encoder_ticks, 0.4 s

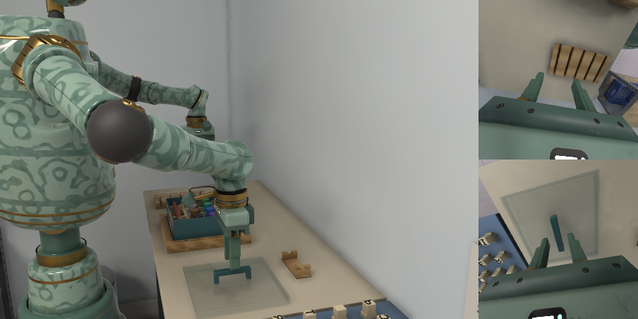R joints 59 66 -83 110 -137 84 22, 380 -339 869, 0 1 -100, 0 100 1, 36. L joints 60 54 -71 112 103 -107 -1, 410 257 931, -1 0 -100, -100 0 1, 55. Torso joints 388. Base. Camera 181 -1192 1299, 24 94 -24, 97 -25 -2
2720,2803,1103,3297,492,3001,2300,36,2734,2662,1237,3323,3217,826,2042,55,388,0,0,2048

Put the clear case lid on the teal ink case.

2691,2784,1098,3261,485,2962,2308,36,2734,2661,1237,3322,3217,826,2041,55,388,0,0,2048
